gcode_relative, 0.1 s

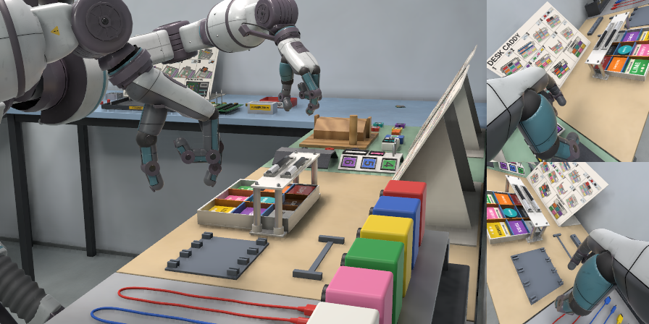R 630 -274 155, -1 0 -100, 82 58 -1, 38, tips 21 18 153, 21 98 154, 9 54 93. L 628 389 154, -1 1 -100, -82 58 1, 38, tips 23 -17 143, 22 -98 145, 9 -54 93. Base. Camera 1042 -1148 406, -33 91 -23, 94 34 -2

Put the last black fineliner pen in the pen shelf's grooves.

M2
